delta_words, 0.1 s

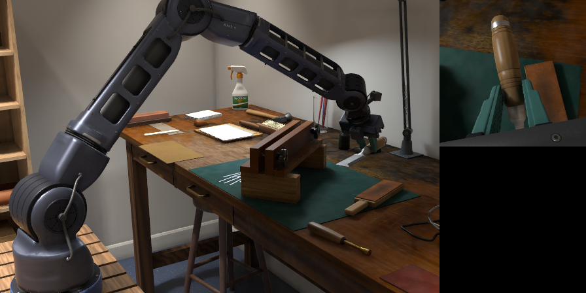R 425 459 1603, 36 81 45, 77 1 -63, 26. Camera 597, -1 27 96, 100 3 0

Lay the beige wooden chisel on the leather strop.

R right 36 down 51 near 19 cw 1 close 26
